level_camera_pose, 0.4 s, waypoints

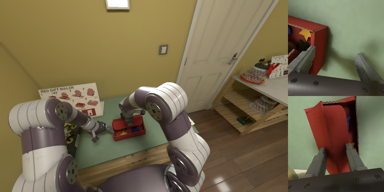R -102 570 392, -6 97 24, 23 25 -94, 46. L -275 653 342, 25 95 17, -93 29 -24, 94. Base. Camera 721, 0 66 75, 100 0 0
R475642348494597524523525406046 L431663336525595517407529476094 B500500500

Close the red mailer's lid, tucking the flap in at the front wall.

R475651346496598518523518405046 L431665335522596515406525476094
